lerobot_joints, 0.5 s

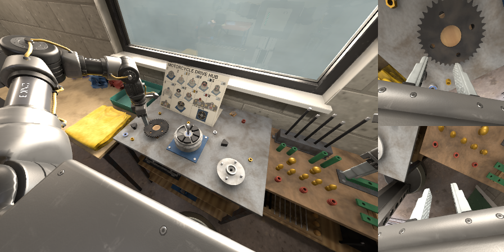R joints 135 50 -125 123 -76 23 124, 430 -360 251, 0 0 -100, 54 -84 0, 39. L joints 110 55 -127 101 -68 7 82, 490 445 92, 0 0 -100, -79 -62 0, 50. Torso joints 763. Base. Head 22 49. Camera 123 30 606, 61 25 -75, 38 -92 0
{"right_j1.pos": 134.7, "right_j2.pos": 50.5, "right_j3.pos": -125.0, "right_j4.pos": 123.4, "right_j5.pos": -76.4, "right_j6.pos": 23.0, "right_j7.pos": 124.2, "right_grip.pos": 35, "left_j1.pos": 109.7, "left_j2.pos": 55.1, "left_j3.pos": -126.8, "left_j4.pos": 101.0, "left_j5.pos": -68.1, "left_j6.pos": 7.2, "left_j7.pos": 81.9, "left_grip.pos": 45, "t1.pos": 762.6, "forward.pos": 0.0, "left.pos": 0.0, "turn_left.pos": 0.0, "pan.pos": 22.4, "tilt.pos": 48.8}

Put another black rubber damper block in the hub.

{"right_j1.pos": 134.7, "right_j2.pos": 50.5, "right_j3.pos": -125.1, "right_j4.pos": 123.3, "right_j5.pos": -76.5, "right_j6.pos": 23.0, "right_j7.pos": 124.0, "right_grip.pos": 35, "left_j1.pos": 107.1, "left_j2.pos": 63.3, "left_j3.pos": -128.4, "left_j4.pos": 91.4, "left_j5.pos": -66.9, "left_j6.pos": 6.6, "left_j7.pos": 72.8, "left_grip.pos": 45, "t1.pos": 762.6, "forward.pos": 0.0, "left.pos": 0.0, "turn_left.pos": 0.0, "pan.pos": 22.4, "tilt.pos": 48.8}
